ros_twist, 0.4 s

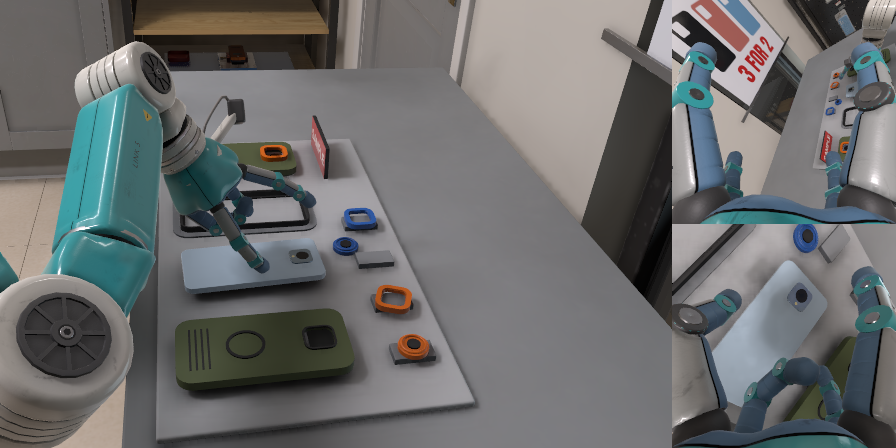R 463 -194 67, 54 -8 -84, -15 -99 0, 92, tips 0 -53 123, 73 0 123, 0 53 123, 17 0 79. L 469 240 394, 29 -95 -7, -96 -29 4, 126, tips 0 73 123, 73 0 123, 0 -73 123, -73 0 123. Base. Camera 277 -808 511, 35 75 -55, 92 -39 6

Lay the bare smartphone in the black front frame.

right_twist: {linear: {x: 0.000, y: -0.001, z: -0.005}, angular: {x: 0.00, y: 0.00, z: 0.00}}
right_gripper: {position: 0.092}
right_thumb: {thumb_x: 0.000, thumb_y: 0.000, thumb_z: 0.000}
right_index: {index_x: 0.000, index_y: 0.000, index_z: 0.000}
right_middle: {middle_x: 0.000, middle_y: 0.000, middle_z: 0.000}
right_ring: {ring_x: 0.000, ring_y: 0.000, ring_z: 0.000}
left_twist: {linear: {x: 0.000, y: 0.000, z: 0.000}, angular: {x: 0.00, y: 0.00, z: 0.00}}
left_gripper: {position: 0.126}
left_thumb: {thumb_x: 0.000, thumb_y: 0.000, thumb_z: 0.000}
left_index: {index_x: 0.000, index_y: 0.000, index_z: 0.000}
left_middle: {middle_x: 0.000, middle_y: 0.000, middle_z: 0.000}
left_ring: {ring_x: 0.000, ring_y: 0.000, ring_z: 0.000}
cmd_vel: {linear: {x: 0.000, y: 0.000}, angular: {z: 0.000}}
